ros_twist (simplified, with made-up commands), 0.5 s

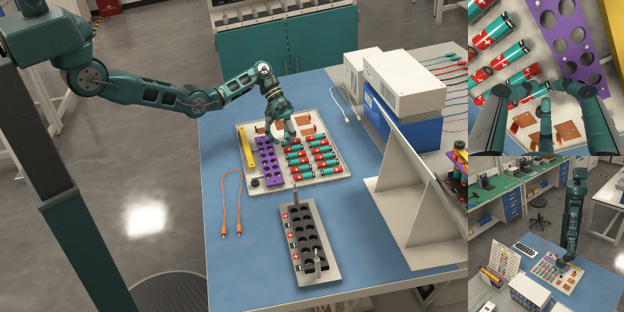R 614 -103 35, -4 -8 -100, -4 100 -8, 29, tips 0 -23 152, 20 11 153, -20 11 153. Base. Camera -116 -1151 880, 37 74 -57, 82 -55 -18

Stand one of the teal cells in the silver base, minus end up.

twist: {linear: {x: 0.000, y: 0.000, z: -0.028}, angular: {x: 0.00, y: 0.00, z: 0.00}}
gripper: {position: 0.030}
thumb: {thumb_x: 0.000, thumb_y: 0.000, thumb_z: 0.000}
index: {index_x: 0.000, index_y: 0.000, index_z: 0.000}
middle: {middle_x: 0.000, middle_y: 0.000, middle_z: 0.000}
cmd_vel: {linear: {x: 0.000, y: 0.000}, angular: {z: 0.000}}
